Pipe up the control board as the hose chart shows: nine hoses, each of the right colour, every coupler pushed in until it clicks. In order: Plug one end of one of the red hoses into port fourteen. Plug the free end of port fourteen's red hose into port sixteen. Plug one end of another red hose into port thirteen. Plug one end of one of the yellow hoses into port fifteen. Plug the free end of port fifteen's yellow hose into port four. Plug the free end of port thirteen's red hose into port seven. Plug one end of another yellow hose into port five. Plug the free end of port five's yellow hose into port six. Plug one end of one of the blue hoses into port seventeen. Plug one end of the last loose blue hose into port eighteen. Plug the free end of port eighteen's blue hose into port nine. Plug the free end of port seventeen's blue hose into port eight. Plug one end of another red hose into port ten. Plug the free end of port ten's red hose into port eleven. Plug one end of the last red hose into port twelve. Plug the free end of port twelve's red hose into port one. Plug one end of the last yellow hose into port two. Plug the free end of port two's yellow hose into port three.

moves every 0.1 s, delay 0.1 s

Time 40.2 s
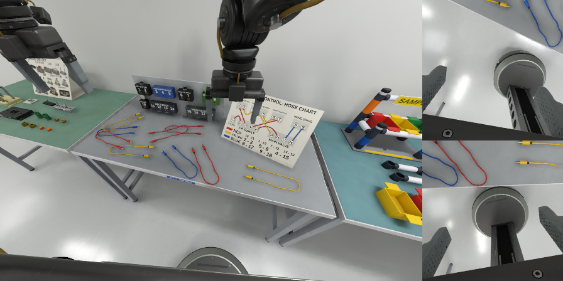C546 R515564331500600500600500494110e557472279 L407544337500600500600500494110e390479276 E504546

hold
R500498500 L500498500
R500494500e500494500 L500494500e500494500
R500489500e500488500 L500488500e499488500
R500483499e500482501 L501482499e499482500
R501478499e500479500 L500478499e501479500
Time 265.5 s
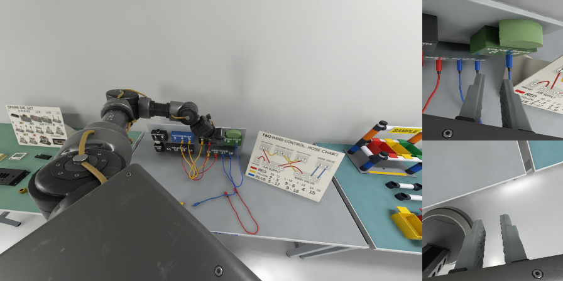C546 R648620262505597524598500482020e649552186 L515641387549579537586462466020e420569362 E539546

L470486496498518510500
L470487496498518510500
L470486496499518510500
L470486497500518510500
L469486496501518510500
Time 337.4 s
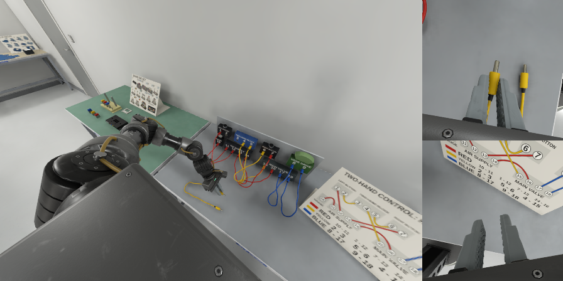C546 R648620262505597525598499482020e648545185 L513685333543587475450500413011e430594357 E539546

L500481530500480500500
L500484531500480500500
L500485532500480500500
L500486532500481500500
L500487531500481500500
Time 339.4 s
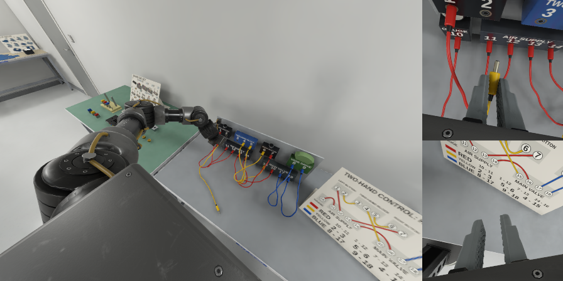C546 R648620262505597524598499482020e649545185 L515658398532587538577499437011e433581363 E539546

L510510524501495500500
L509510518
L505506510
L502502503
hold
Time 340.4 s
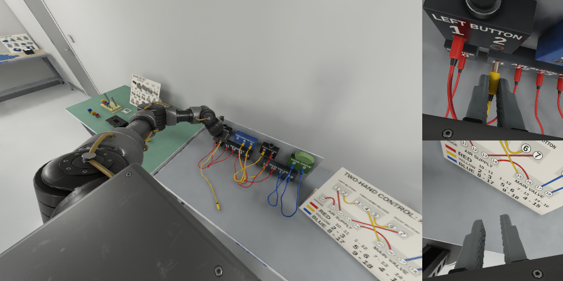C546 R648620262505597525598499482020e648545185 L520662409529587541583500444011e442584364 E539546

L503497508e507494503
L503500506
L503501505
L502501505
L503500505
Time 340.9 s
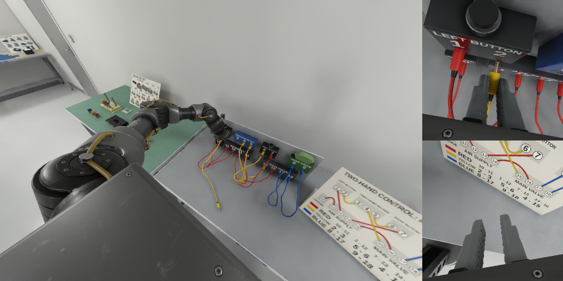C546 R648620262505597524598499482020e648545185 L521662412528587540583500444011e445583365 E539546

L503500505
L503500504
hold
hold
hold
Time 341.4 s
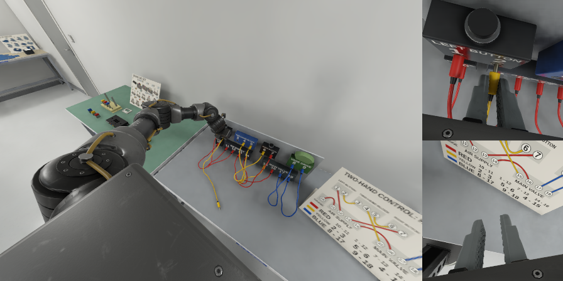C546 R648620262505597525598499482020e649545185 L522662414528587540583500444011e447583365 E539546

L504500506
L507501510501500499500
L509501512
L509501512502500499500
L508501512
L506501508502500498500
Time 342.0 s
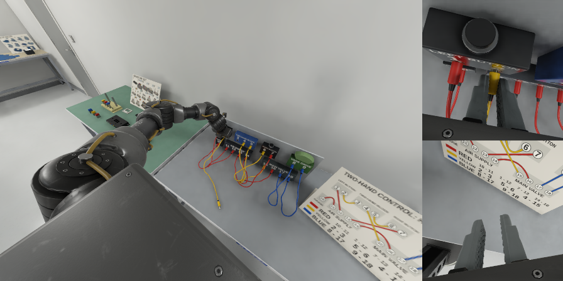C546 R648620262505597525598499482020e649545186 L524662417528587540582500443011e450583366 E539546

L502500504501500498500
L499500499500500499500
L499500498
L499500498500500500500
R500499499 L499500498
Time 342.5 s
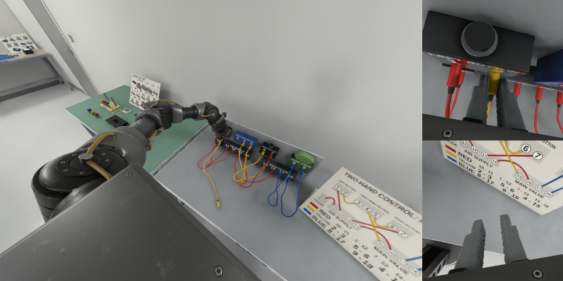C546 R648620262505597524598499482020e648545185 L523662415528587540582500443011e448583364 E539546

hold
hold
R499500500 L499500498500500500510
L498500498500500500509
hold
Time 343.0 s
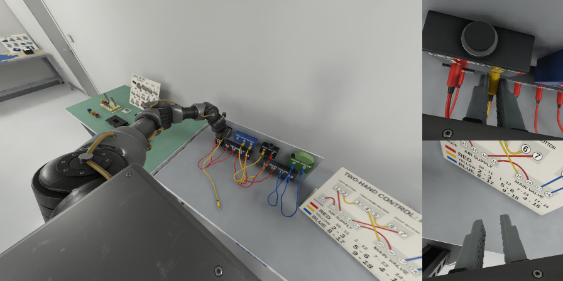C546 R648620262505597524598499482020e648545185 L523662415528587541582500443011e448583364 E539546

L499499499
L499495498
R501500500 L498487494
L496481489500502500500
L494479483500504500500
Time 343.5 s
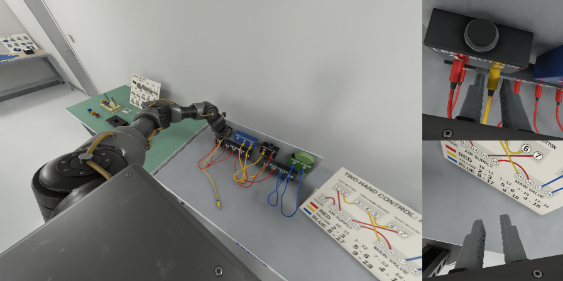C546 R648620262505597524598499482020e648545185 L522659414528587541582500443020e446582365 E539546

L493481480500509500500
L494487478499514500500
L495493478499518500500
R500500500 L495498477500520500500e480493498
L495501476500521500500
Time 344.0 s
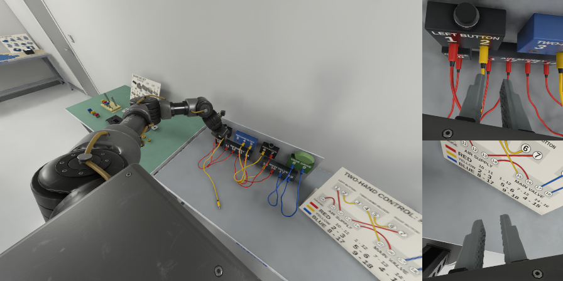C546 R648620262505597525598499482020e649545185 L519651404535587534570500429020e436578365 E539546

L496503475500520500500
L496506473499520500500
L496509473499520500500
L497511473500520500500
L497511474500520500500
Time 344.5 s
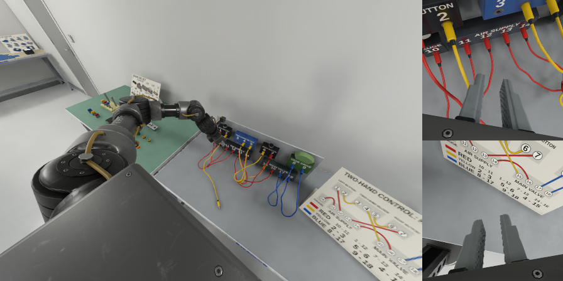C546 R648620262505597525598499482020e649545185 L517654391545587520541500409020e428577363 E539546

L497511474500520500500
L496511474499520500500
L497511474499520499500
L497510475500520499500
L497511475500520500500
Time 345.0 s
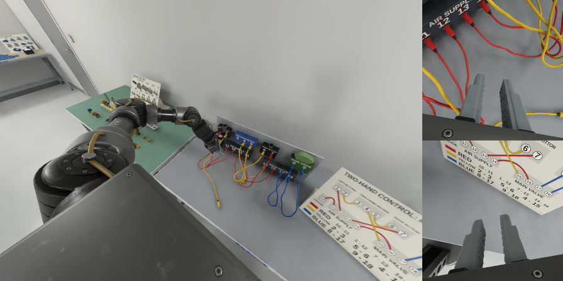C546 R648620262505597525598499482020e649545185 L516659377549587502506500400020e425579362 E539546

L496511475500520500500
L497511475500520500500e504500501
L497510475500520500500
L497510475500520500500
L497511474499520500500
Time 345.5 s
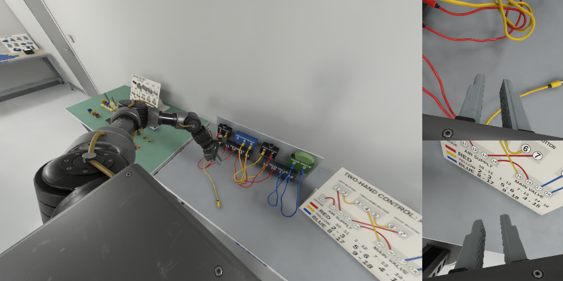C546 R648620262505597525598499482020e649545185 L514665365547587485470500405020e426580362 E539546

L497511474499520500500
L497511474500520500500
L497511474500520500500
L497511473500520500500
L497511473500520500500
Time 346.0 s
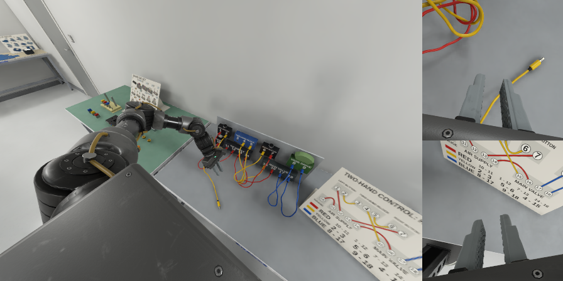C546 R648620262505597524598499482020e649545185 L513671351539587469438500421020e431583362 E539546

L497511474500520500500
L497512474499520500500
L497513476500520501500
L497514477500520501500
L498514478500520500500e524505501
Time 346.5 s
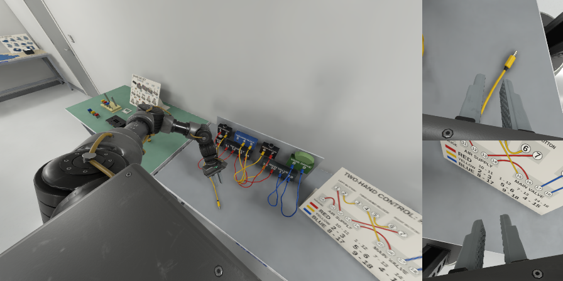C546 R648620262505597524598499482020e649545185 L511677338526587457414500448020e440586363 E539546

L498514480500519500500e524505500
L498514483500517500500e523506499
L498517485500513500500
L499521486
L500519489
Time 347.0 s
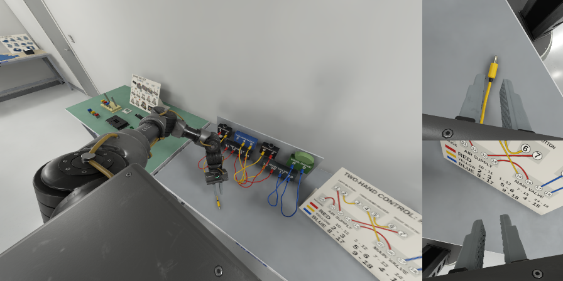C546 R648620262505597525598499482020e648545185 L510685328511587451403500477020e451590362 E539546

L499510495500500500500
hold
L500500500
hold
L500501499
L501508497
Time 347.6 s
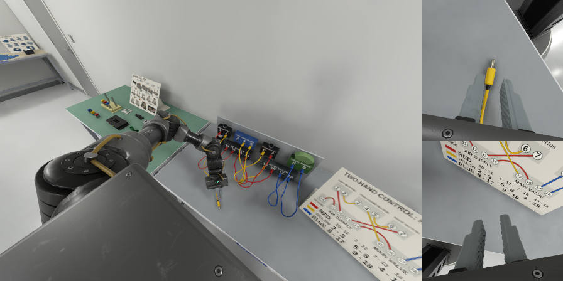C546 R648620262505597525598499482020e649545185 L510690325510586451402500479020e453593361 E539546

L502516494
L502520494
L501519496501499500500
L501517498
L500514499
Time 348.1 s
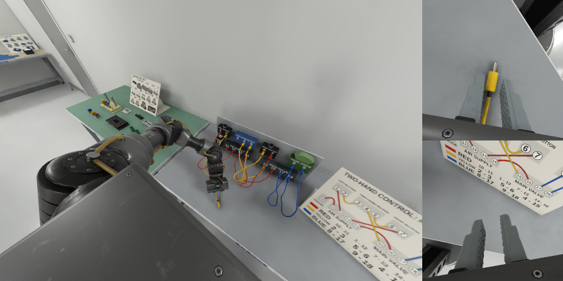C546 R648620262505597524598499482020e648545185 L511697323511587451402500479020e455598358 E539546

L500509499500500500500
L500504499
L500501500
hold
L500500500500500500480
hold
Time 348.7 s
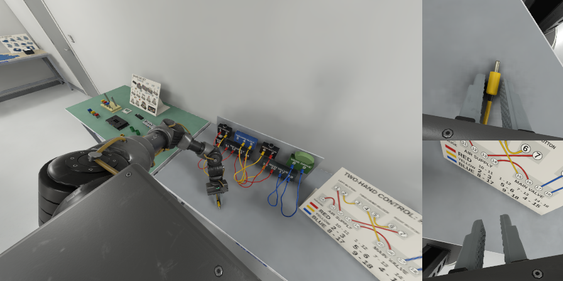C546 R648620262505597525598499482020e648545185 L511701323511587451402500478020e456601357 E539546

hold
hold
hold
hold
L500492501
L500482502
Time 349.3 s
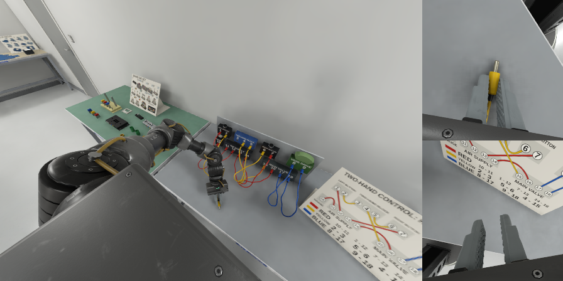C546 R648620262505597524598499482020e648545185 L511701323511587451402500478011e457601357 E539546

L501474504500498500500
L501471506500496500500
L502472510499490501500
L503475512499485502500
L504478514499482502500e482487505
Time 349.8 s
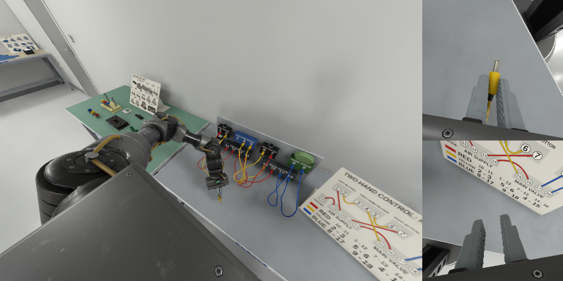C546 R648620262505597525598499482020e648545185 L512688326515587453405499468011e451594360 E539546

L504481516499481502500e482488504
L505483517498481501500
L505485518498480501500
L505487519499480502500
L505489520499480502500
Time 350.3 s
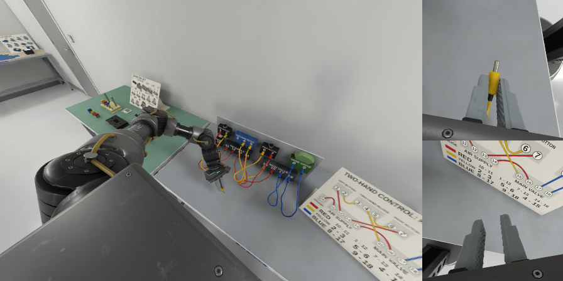C546 R648620262505597524598499482020e648545185 L514679335528586458422495438011e442589362 E539546

L505489520498481501500
L505490520498481501500
L505491520498481501500
L506490520499480501500
L506490520499480501500
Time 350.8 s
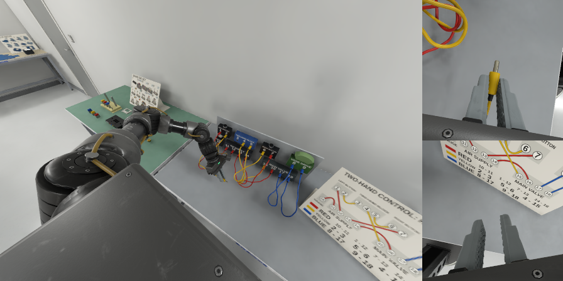C546 R648620262505597525598499482020e648545185 L517674345539586467448491415011e435587362 E539546

L505490520498480501500
L505491520498481500500
L505491519498481500500
L505491519498481500500e495494501
L505491519498481501500e496495501
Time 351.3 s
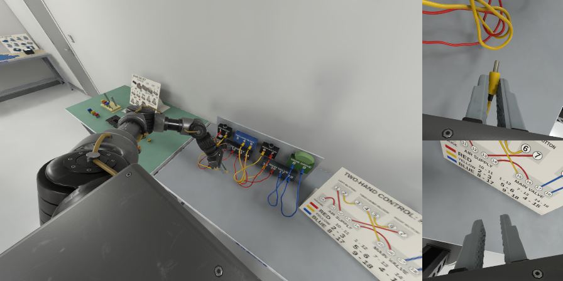C546 R648620262505597524598499482020e648545185 L519669355547586479480487403011e430586361 E539546

L505491519498480500500e496497500
L505491519498480500500e496499499
L505490520498480500500
L505490520498480500500
L505491520498480499500
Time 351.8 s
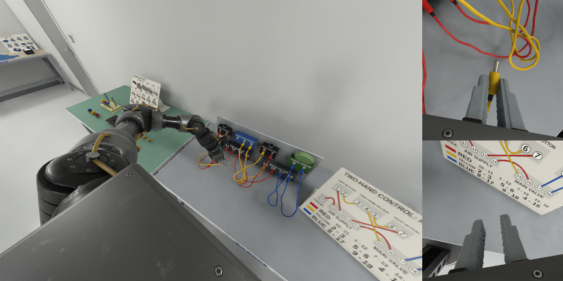C546 R648620262505597525598499482020e649545185 L522664366551586493515483403011e429584361 E539546

L506491520498481499500
L506491521498481499500
L506491521498481499500
L506492521498480499500
L507493521499480499500
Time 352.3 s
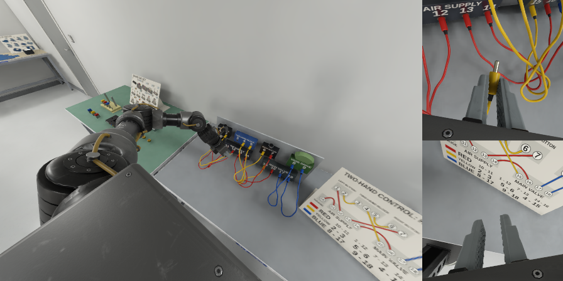C546 R648620262505597524598499482020e649545185 L525659376553585508547479414011e429584361 E539546

L508495521499481499500
L509496521498480498500
L510498521498481498500e514501503
L511501520499482499500
L513503521500486499500
